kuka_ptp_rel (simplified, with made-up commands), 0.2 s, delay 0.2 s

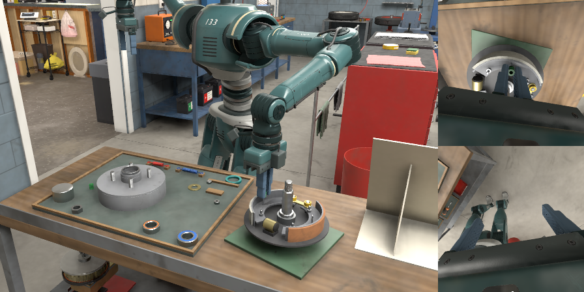R joints -4 123 21 131 -55 80 -135, 302 -286 1188, 0 0 -100, 0 -100 0, 110. L joints 68 102 -88 95 -87 70 -79, 284 595 969, 0 0 -100, -95 -32 0, 11. Torso joints 487. Base. Camera 810 1270 1444, -47 -79 -39, -86 51 0

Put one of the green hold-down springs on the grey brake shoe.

L: PTP_REL {A1 -0.82, A2 -0.71, A3 -0.98, A4 -0.55, A5 0.00, A6 -1.79, A7 0.06}
L: GRIP(0.0)
